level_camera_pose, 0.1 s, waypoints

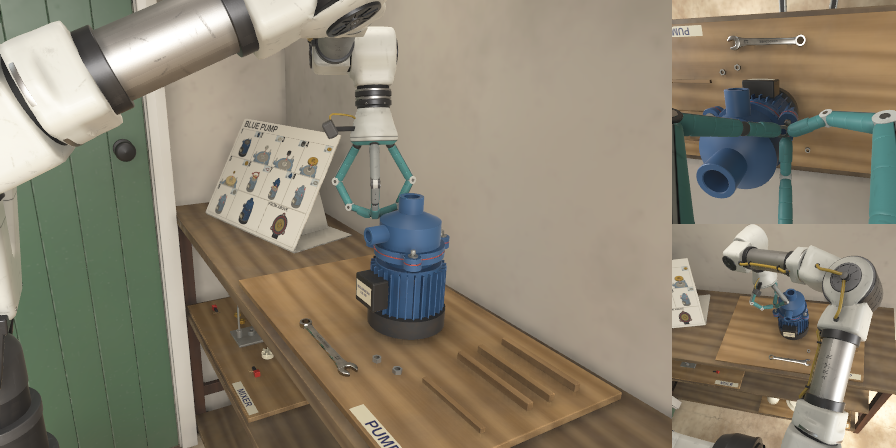R 68 291 849, 3 99 -16, 5 16 99, 9, tips 0 -11 167, 9 6 168, -8 7 167. Camera 460, 0 31 95, 100 -1 0
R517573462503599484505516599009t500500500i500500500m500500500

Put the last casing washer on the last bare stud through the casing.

R517573463504599484504516599000t500504498i494497497m506497497
